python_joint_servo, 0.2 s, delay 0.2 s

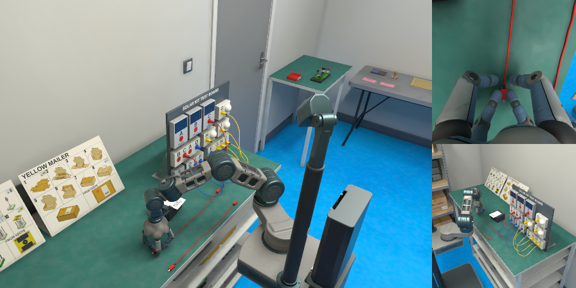R joints 35 -90 49 70 1 62 -85, 473 305 21, 0 -2 -100, -76 65 -1, 28, tips 0 -29 158, 29 0 158, 0 19 159, -18 0 159. Torso joints 586. Base. Camera -319 1044 1214, 49 -69 -53, -80 -60 4
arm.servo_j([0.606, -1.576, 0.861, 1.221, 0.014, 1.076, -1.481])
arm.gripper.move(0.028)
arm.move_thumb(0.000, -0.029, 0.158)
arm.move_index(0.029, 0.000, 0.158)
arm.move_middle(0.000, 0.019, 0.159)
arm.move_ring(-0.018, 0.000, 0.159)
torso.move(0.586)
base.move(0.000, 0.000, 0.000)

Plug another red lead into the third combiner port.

arm.servo_j([0.615, -1.585, 0.836, 1.229, 0.013, 1.080, -1.466])
arm.gripper.move(0.014)
arm.move_thumb(0.000, -0.029, 0.157)
arm.move_middle(0.000, 0.002, 0.151)
arm.move_ring(-0.002, 0.000, 0.151)
